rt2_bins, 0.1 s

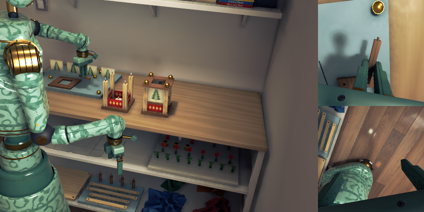R 370 -297 722, 0 0 -100, 0 -100 0, 110. L 415 348 893, 1 -1 -100, -87 -49 0, 12. Base. Camera -17 -1366 1625, 43 77 -47, 89 -46 6

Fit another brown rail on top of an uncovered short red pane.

0 128 128 128 128 128 128 0 136 120 143 127 127 135 255 128 128 128
